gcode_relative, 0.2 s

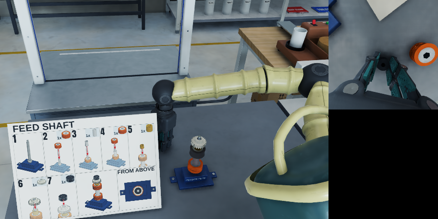R 709 -256 20, 1 0 -100, 98 19 1, 28. Base. Camera 42 306 850, 60 -51 -61, -62 -78 4

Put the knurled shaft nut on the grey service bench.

G91 G1 X-0.1 Y0.2 Z-0.4 A0.0 B0.0 C-0.3 S46.5
